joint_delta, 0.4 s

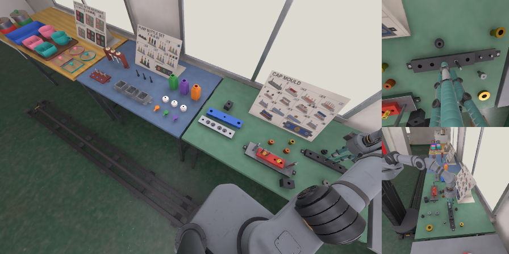R joints 16 3 81 39 -19 69 -82, 702 -212 83, 3 -1 -100, 70 -71 3, 21. Torso joints 874. Base. Head 40 60. Camera -9 211 891, 38 32 -87, 64 -77 0

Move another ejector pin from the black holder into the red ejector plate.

R503496537466502495502500 B500500500
